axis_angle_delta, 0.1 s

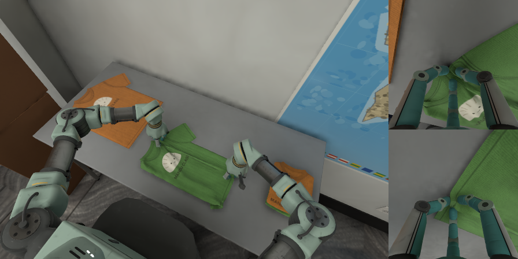R 529 -172 16, 1 0 -100, 0 100 0, 17, tips 0 -14 147, 16 9 146, -16 9 146. L 533 215 16, 0 0 -100, 87 -50 0, 18, tips 0 14 146, 16 -9 147, -16 -10 146. Base. Camera 160 -128 888, 49 21 -85, 43 -90 3

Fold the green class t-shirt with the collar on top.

right position: -0.1 0.1 -0.3; rotation: -0.66 0.75 0.00 0.3; gripper: 0.9; thumb: 0.0 0.5 0.0; index: -0.4 -0.2 0.1; middle: 0.4 -0.2 0.1
left position: -0.1 -0.1 -0.3; rotation: 0.61 0.79 -0.06 0.3; gripper: 1.1; thumb: 0.0 -0.4 0.1; index: -0.4 0.2 0.0; middle: 0.3 0.2 0.1
base: 0.0 0.0 0.0
